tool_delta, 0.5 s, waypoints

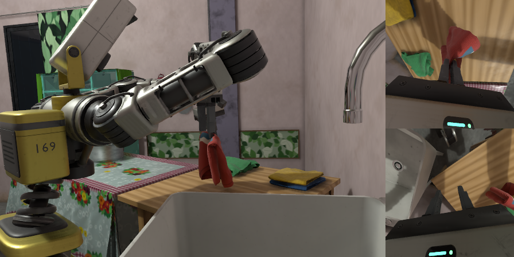R 35 109 893, 0 100 -1, -46 1 89, 39. L 71 178 1212, 14 98 16, -90 19 -39, 6. Base. Camera 400, -1 12 99, 100 5 0

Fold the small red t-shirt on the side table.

R500500500 L500495496501499534501 B500500500
